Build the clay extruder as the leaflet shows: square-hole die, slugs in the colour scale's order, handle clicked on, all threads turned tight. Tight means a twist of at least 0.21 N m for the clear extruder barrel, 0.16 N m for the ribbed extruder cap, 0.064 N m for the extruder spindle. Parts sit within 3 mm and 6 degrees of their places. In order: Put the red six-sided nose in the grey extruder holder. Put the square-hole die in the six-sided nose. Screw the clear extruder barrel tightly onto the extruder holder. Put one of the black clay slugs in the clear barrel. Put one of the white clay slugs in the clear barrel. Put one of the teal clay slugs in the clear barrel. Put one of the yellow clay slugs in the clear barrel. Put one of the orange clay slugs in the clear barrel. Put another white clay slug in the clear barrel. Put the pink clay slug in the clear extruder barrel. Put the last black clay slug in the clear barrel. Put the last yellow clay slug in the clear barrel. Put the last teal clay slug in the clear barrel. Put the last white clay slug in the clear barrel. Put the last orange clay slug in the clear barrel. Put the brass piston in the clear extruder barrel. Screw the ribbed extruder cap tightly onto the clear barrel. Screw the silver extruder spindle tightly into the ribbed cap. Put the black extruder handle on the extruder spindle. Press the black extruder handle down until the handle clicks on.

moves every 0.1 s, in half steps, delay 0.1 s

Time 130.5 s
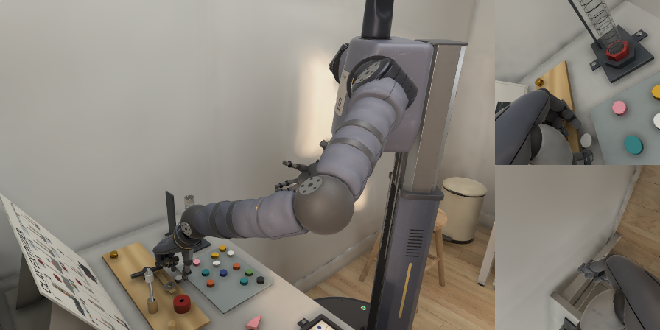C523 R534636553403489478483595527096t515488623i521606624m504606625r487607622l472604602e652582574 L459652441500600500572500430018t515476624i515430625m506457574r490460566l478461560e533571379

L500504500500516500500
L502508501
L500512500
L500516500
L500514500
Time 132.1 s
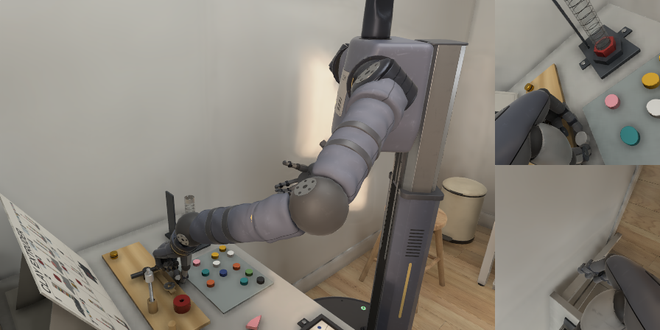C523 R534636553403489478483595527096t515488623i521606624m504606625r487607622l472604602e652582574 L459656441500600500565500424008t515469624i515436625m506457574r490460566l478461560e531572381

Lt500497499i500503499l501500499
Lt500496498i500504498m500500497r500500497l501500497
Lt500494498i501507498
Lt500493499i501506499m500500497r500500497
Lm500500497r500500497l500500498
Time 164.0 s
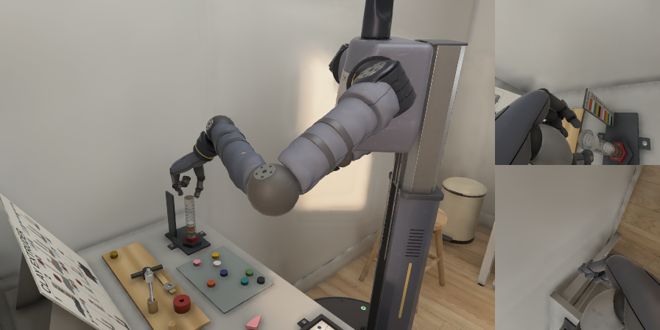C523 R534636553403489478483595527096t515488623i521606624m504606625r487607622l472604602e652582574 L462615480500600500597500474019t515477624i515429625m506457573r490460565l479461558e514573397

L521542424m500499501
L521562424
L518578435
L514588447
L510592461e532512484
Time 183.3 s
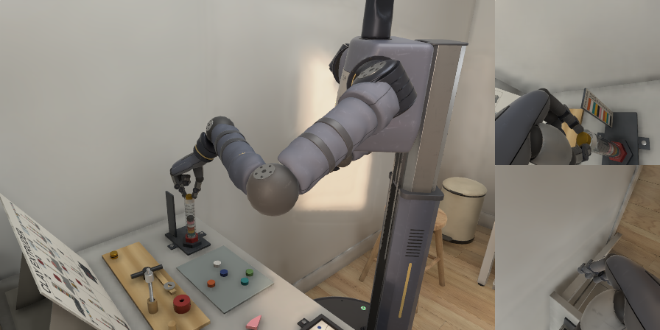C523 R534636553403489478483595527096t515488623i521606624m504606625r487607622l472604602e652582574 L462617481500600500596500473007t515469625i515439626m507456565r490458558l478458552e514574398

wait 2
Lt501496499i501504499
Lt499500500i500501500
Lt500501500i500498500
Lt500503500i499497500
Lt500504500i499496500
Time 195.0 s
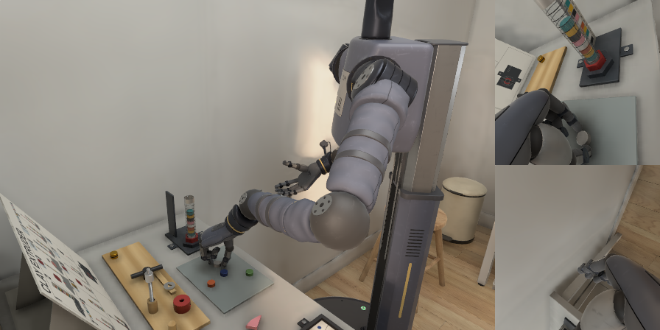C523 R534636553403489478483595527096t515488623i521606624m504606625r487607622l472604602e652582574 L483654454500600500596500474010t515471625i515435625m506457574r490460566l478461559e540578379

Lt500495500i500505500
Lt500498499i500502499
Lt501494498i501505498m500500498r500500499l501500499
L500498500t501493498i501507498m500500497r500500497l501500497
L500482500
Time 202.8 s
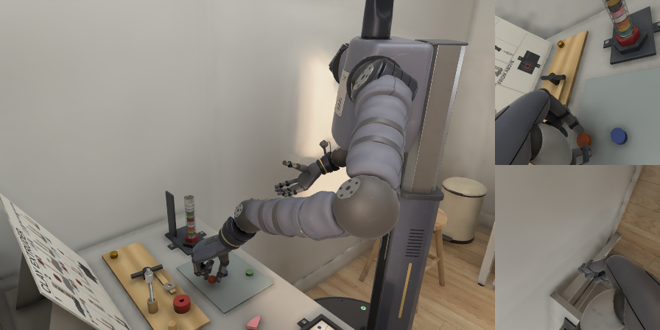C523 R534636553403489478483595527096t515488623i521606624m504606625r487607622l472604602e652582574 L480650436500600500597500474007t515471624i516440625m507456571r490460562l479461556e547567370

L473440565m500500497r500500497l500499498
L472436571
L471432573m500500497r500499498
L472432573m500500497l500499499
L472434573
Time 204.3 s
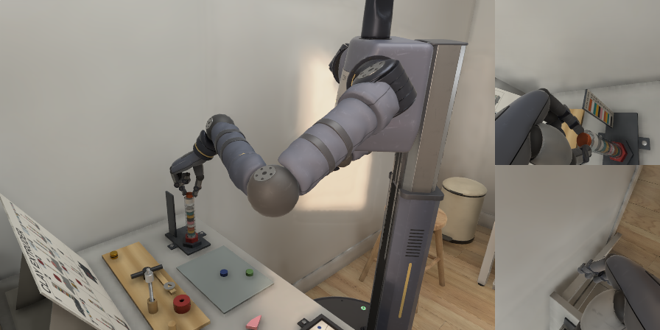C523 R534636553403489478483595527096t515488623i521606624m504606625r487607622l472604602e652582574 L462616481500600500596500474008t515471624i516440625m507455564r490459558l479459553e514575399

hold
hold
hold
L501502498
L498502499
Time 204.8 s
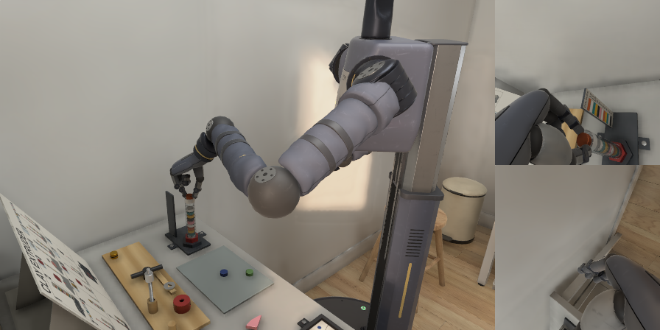C523 R534636553403489478483595527096t515488623i521606624m504606625r487607622l472604602e652582574 L462617481500600500596500474008t515471624i516440625m507455564r490459558l479459553e514575399

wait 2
L500502500
hold
Lt501494499i501505499r500499499
Lt500498500i500502500r500499500
Lt500501500i500499500r500501500
Lt500502500i500498500r500501500
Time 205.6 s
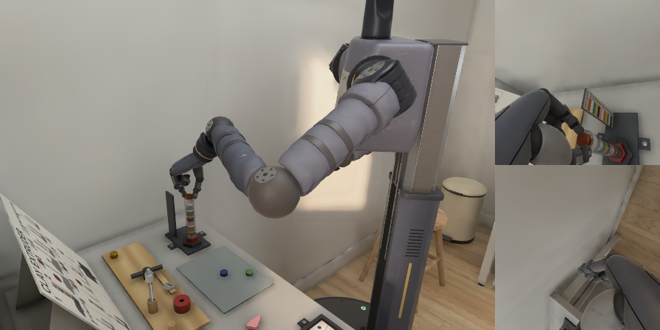C523 R534636553403489478483595527096t515488623i521606624m504606625r487607622l472604602e652582574 L462617481500600500596500474008t515471625i516440626m507455564r490458557l479459553e514575399

Lt500503500i499496500
Lt500504500i499495500
Lt500505500i499490500m500499503r500500502l500501502
Lt501502500i500490499m500499504r499499504l501502503
Lt500501500i500495500m499501506r500501506l500502506
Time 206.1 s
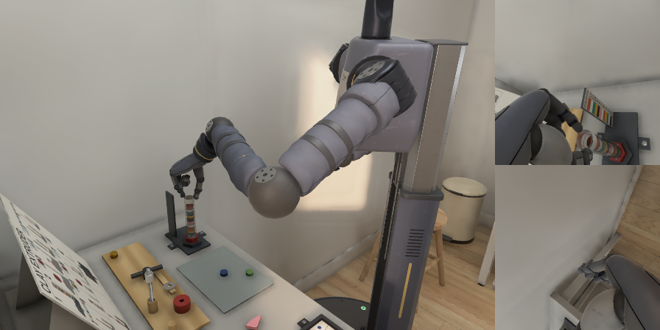C523 R534636553403489478483595527096t515488623i521606624m504606625r487607622l472604602e652582574 L462617481500600500596500474016t515476625i515434626m507455565r490459558l478459553e515575399

L500496500m499501504
L500482500m500501505r500501504l500500503
L496472498m500500502
L474484490m500500502r500500502l501500501e490482497
L447504481m500500502r500500501
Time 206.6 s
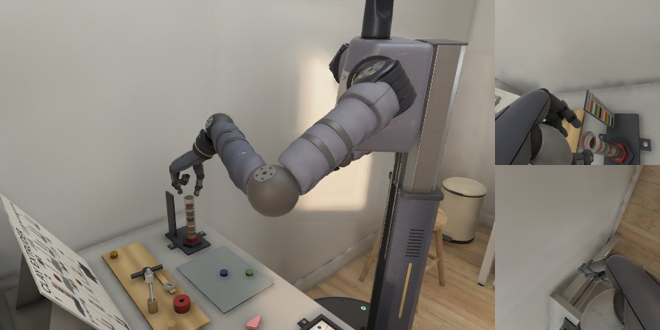C523 R534636553403489478483595527096t515488623i521606624m504606625r487607622l472604602e652582574 L461614481500600500596500474020t515477625i515429626m506456572r490460565l478461559e514574399

L429530472
L421548471
L419556470m500500501
L417556469
L418556467
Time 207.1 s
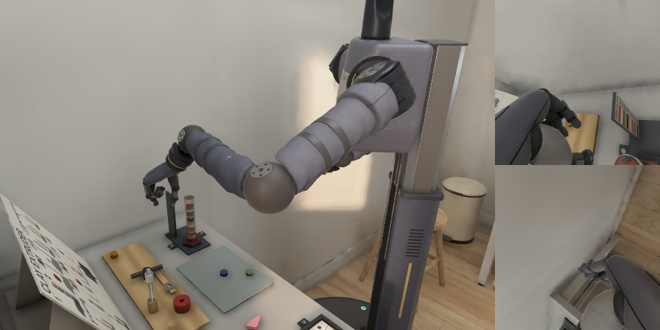C523 R534636553403489478483595527096t515488623i521606624m504606625r487607622l472604602e652582574 L443622474500600500596499474019t515477625i515429626m506456574r490460566l479461559e512574400

L417556469
L417556469
L419556470e476502550
L424554472
L434550475
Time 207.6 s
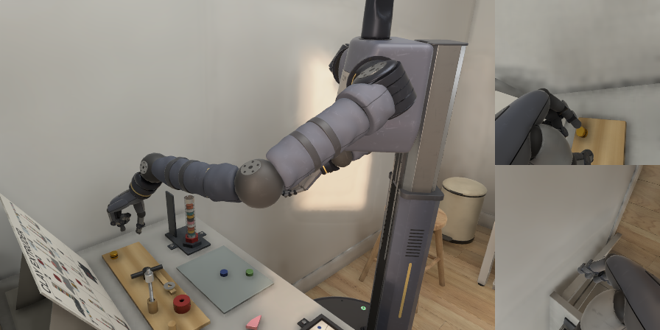C523 R534636553403489478483595527096t515488623i521606624m504606625r487607622l472604602e652582574 L421638466501600500596499474019t515477625i515429626m506456574r490460566l479461559e507576411

L457544484
L479534492
L494520499
hold
hold
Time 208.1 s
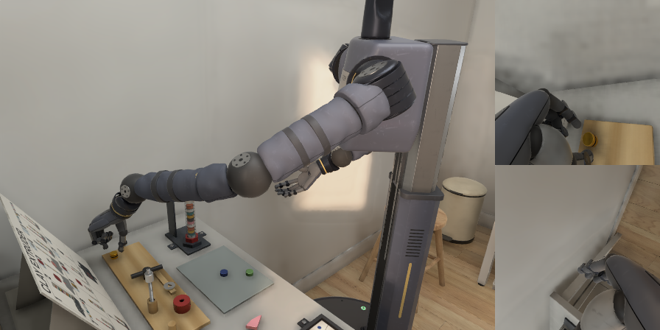C523 R534636553403489478483595527096t515488623i521606624m504606625r487607622l472604602e652582574 L411648462500600500596500474019t515477625i515429626m506456574r490460566l479461559e504577422

hold
L499510502
L497518501
L499520502
L499516502
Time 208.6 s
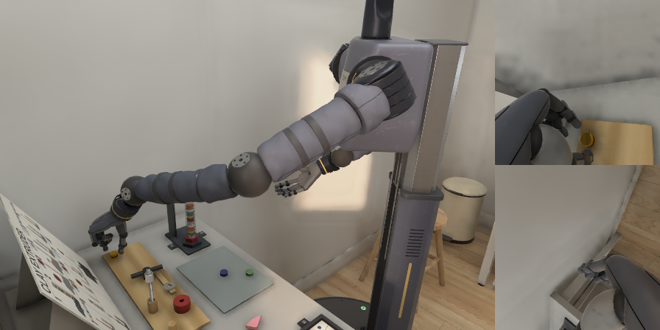C523 R534636553403489478483595527096t515488623i521606624m504606625r487607622l472604602e652582574 L411650462500600500596500474019t515477625i515429626m506456574r490460566l479461559e504578424

L500514500
L500512500
hold
hold
hold
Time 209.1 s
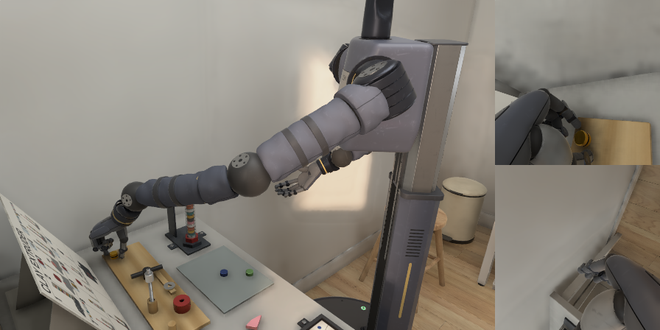C523 R534636553403489478483595527096t515488623i521606624m504606625r487607622l472604602e652582574 L411653462500600500597500474019t515477625i515429626m506456574r490460566l479461559e504579427

Lt500494500i500506500
hold
L500500500t500494500i500507500
Lt500495500i500507500
Lt500495500i500507500
Lt500495500i501507500
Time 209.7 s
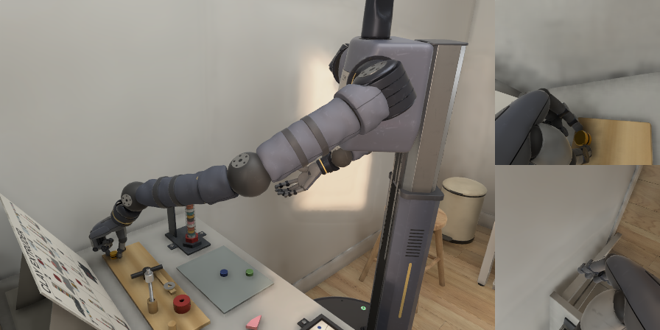C523 R534636553403489478483595527096t515488623i521606624m504606625r487607622l472604602e652582574 L410653462500600500597500474009t515470625i515436626m506456574r490460566l479461559e504579427

Lt501496498i501505498
Lt501492497i502509496m500500498r500500498l500499498
Lt501488496i502513495m500500497r500500497l500500497
Li501511496l501500497
L500490500i501511497m500500497r500500497l501500497
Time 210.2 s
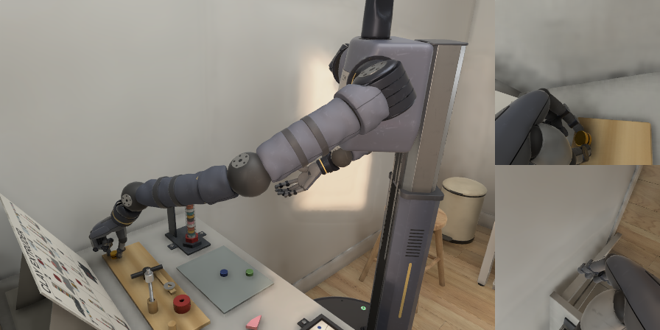C523 R534636553403489478483595527096t515488623i521606624m504606625r487607622l472604602e652582574 L410653462500600500597500474007t515470624i516439625m507456573r490460564l479461558e504579427

L500474500m500500497r500500497
L510452503t502488497m500500497l500500498
L531436510m500500497r500500497l500500498
L549428517e515480427
L565426522m500500497r500499497l500499498
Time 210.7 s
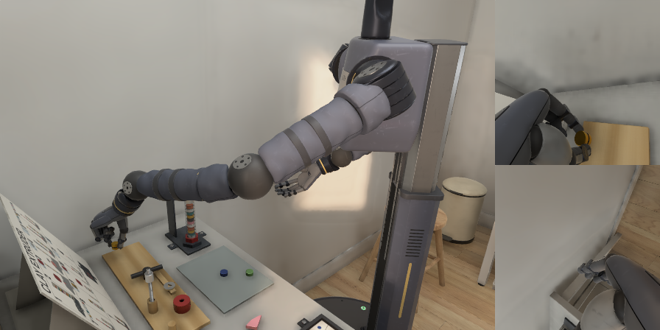C523 R534636553403489478483595527096t515488623i521606624m504606625r487607622l472604602e652582574 L413644463500600500597500474007t515469624i515439626m507456568r490460560l479461554e505577419

L574428527
L576430530m500500497l500499498
L578434531m500500497r499499499
L583440531
L587448531
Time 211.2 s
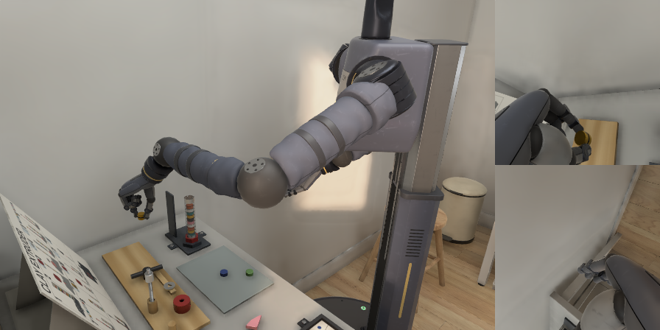C523 R534636553403489478483595527096t515488623i521606624m504606625r487607622l472604602e652582574 L432625470499600500597501474007t515469624i515439626m507456564r490459557l479460552e510573403

L591454533m500499499r500499499l500499499e510492480
L590462535e504492487
L585468535
L567482526
L541504516
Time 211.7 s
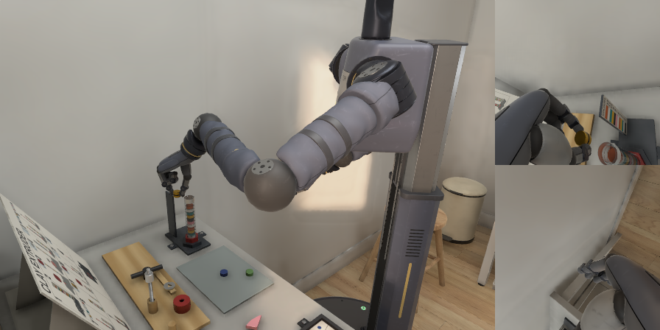C523 R534636553403489478483595527096t515488623i521606624m504606625r487607622l472604602e652582574 L456613479499600500597501474007t515469624i515439626m507455563r490458556l478459551e513571398

L519516507
L505510503501500498500
hold
hold
L501504503498500499500
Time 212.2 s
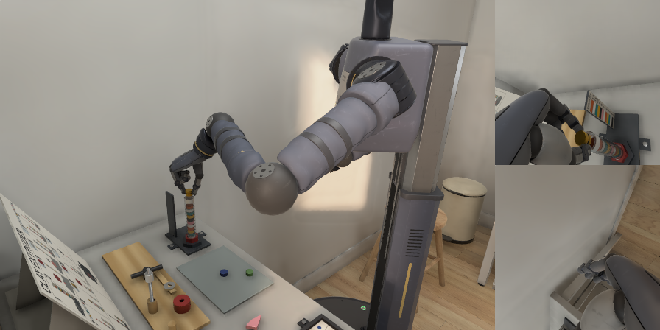C523 R534636553403489478483595527096t515488623i521606624m504606625r487607622l472604602e652582574 L462614481500600500597500474007t515469624i515439626m507455563r490458556l478459551e513573398

L501510503497500501500
L502512501
L502510501
L500506500
hold
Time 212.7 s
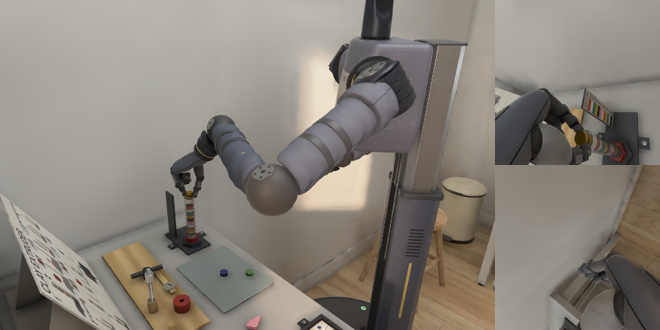C523 R534636553403489478483595527096t515488623i521606624m504606625r487607622l472604602e652582574 L462617481500600499597500474007t515469624i515439626m507455563r490458556l478459551e514574399

hold
hold
L500502500
hold
L501502498
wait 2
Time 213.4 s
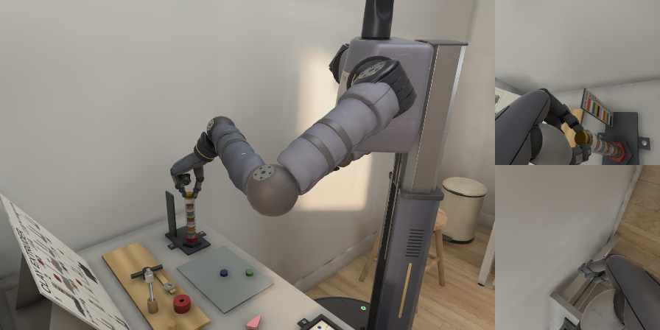C523 R534636553403489478483595527096t515488623i521606624m504606625r487607622l472604602e652582574 L462617481499600499597500474007t515469624i515439626m507455563r490458556l478459551e514574399

L500502500
Lt501491497i501508497r500499500
Lt500497499i500503499
Lt500501500i500499500r500501500
Lt500502500i500498500r500501500
Lt500503500i499497500
Lt500504500i499496500
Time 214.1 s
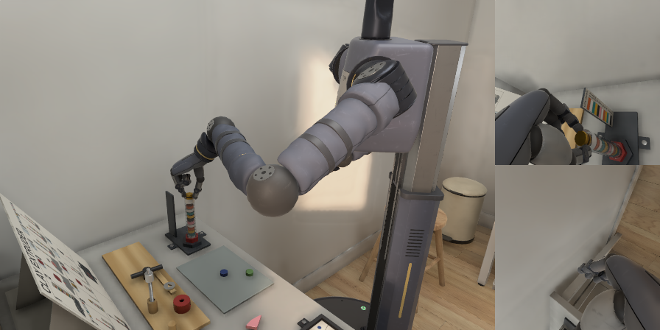C523 R534636553403489478483595527096t515488623i521606624m504606625r487607622l472604602e652582574 L462617481500600499597500474010t515471624i515437626m507455563r490458556l478459551e514574399

Lt500506500i499490500m500501505r500500503l501502502
Li500490500m500501504r500501503l500502505
Li500495500m499501508r500501507l500501504
Lm499500506l500501506
Li500502500m500500506
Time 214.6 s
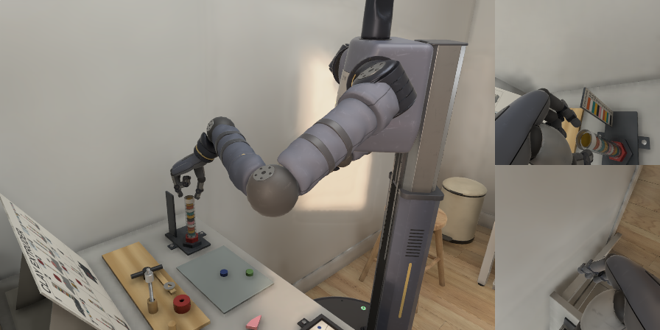C523 R534636553403489478483595527096t515488623i521606624m504606625r487607622l472604602e652582574 L462617481500600499597500474020t515477624i515427626m506456569r490460561l478460555e514574399

L500498500m500500502r500500502l501500504
L500490500m500500502r500500502l501500502
L500480500m500500502r500500502
L500478500
L500480500
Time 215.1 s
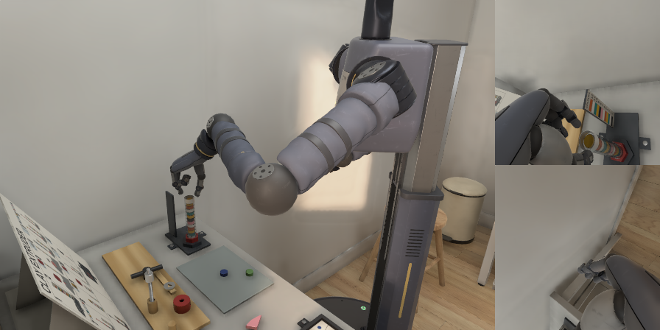C523 R534636553403489478483595527096t515488623i521606624m504606625r487607622l472604602e652582574 L462615481500600499597500474020t515477624i515428626m506456574r490460565l479461559e513574399

L500488500
hold
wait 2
Lt500504501i501495501m499500504
Lt500514502i502485502m499498520
Lt500526501i505475501m498477542
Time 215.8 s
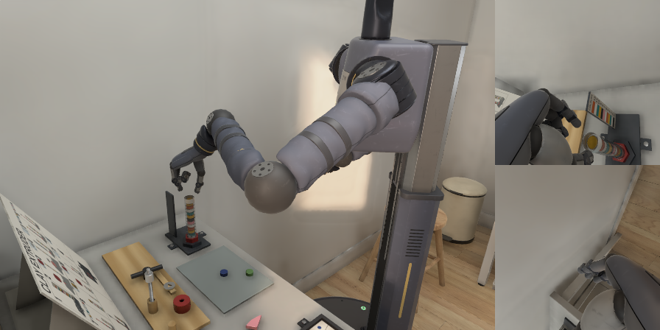C523 R534636553403489478483595527096t515488623i521606624m504606625r487607622l472604602e652582574 L462613481500600499597500474023t514479625i515426626m506457576r490460566l479461560e513573399

Lt501530498i504473498m498444546
Lt501522496i506480496m501446530
Li505490497m502459509
Lm502482500
Lt500502500
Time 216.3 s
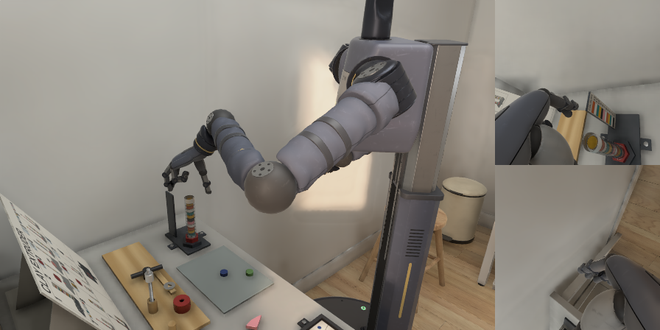C523 R534636553403489478483595527096t515488623i521606624m504606625r487607622l472604602e652582574 L462613481500600499597500474096t515511623i523398625m506399625r490460566l479461560e513573399

hold
hold
hold
hold
L503492493500502500500t500491502i500501500m500504500
L510490480t500483502i500509500m500512500
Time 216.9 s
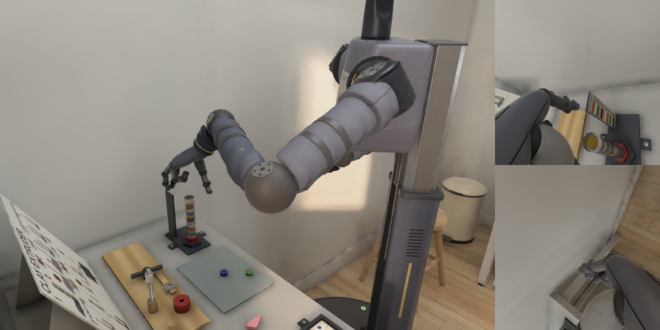C523 R534636553403489478483595527096t515488623i521606624m504606625r487607622l472604602e652582574 L462613481500600499596500474096t515512623i523399626m506394625r490460566l479461560e513573399

L519504456500504500500
L529524434500506500500t499489500m500512500e548486437
L535536419500506500500t499492499i500507499m500512500e563480424
L535538413500506500500t500490500i500510500m500512500
L532538411500506500500t500496500i500510500m500512500
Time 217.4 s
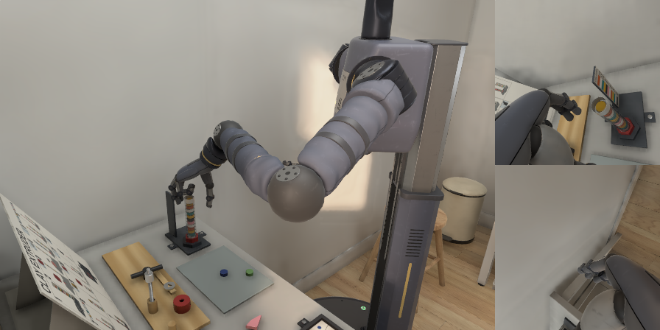C523 R534636553403489478483595527096t515488623i521606624m504606625r487607622l472604602e652582574 L469617465499600499595500470066t515492625i523411626m506412626r490460566l479461560e523569386

L524538409500506500500t500496500i500509500m500505500
L514540407501506498500t500498500i500504500m500504500
L503540406501506498500i500503500
L491540404500506500500t500501500
L483540407500506500500t500491499i500506499m500506499r500500499l500500499
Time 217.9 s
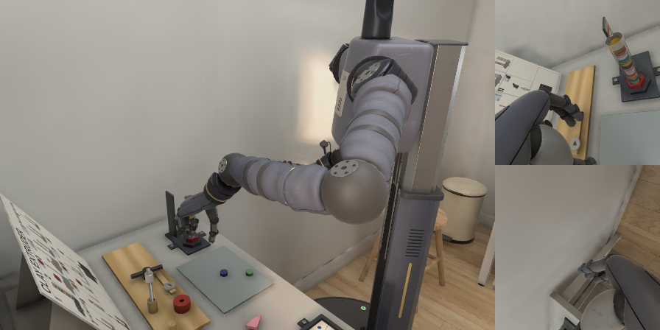C523 R534636553403489478483595527096t515488623i521606624m504606625r487607622l472604602e652582574 L473628440500600499593500464051t515487625i523421626m506421626r490460566l479461560e541561370

L475538408500506500500t500498500i500501500m500501500r500500501l500499500
L474540412501506498500t500492499i500504499m500503499r499500500l500500499
L477546424500506500500t500502500i500497500m500497500r500500501l500500501
L480552439500504500500t500502500
L490548466500504500500
